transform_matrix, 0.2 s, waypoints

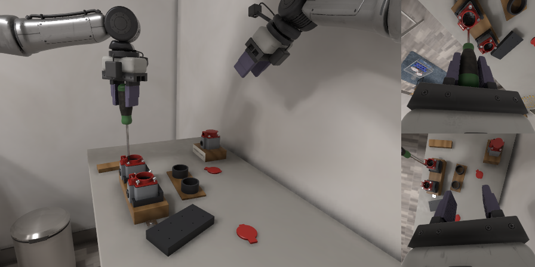R 293 -176 346, 29 60 -74, 91 -42 0, 50. L 170 103 257, -4 0 -100, -8 -100 0, 29. Base. Camera -353 -271 372, 91 30 -30, 33 -94 4
right matrix: 0.312 0.906 0.286 0.293 0.676 -0.423 0.603 -0.176 0.667 0.005 -0.745 0.346; gripper: 0.050
left matrix: 0.996 -0.084 -0.036 0.170 -0.084 -0.996 0.000 0.103 -0.036 0.003 -0.999 0.257; gripper: 0.029
base: 0.000 0.000 0.000

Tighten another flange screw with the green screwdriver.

right matrix: 0.311 0.906 0.286 0.293 0.680 -0.422 0.599 -0.176 0.664 0.008 -0.748 0.346
left matrix: 0.619 0.785 -0.021 0.170 0.784 -0.620 -0.035 0.102 -0.040 0.005 -0.999 0.257; gripper: 0.000
base: 0.000 0.000 0.001
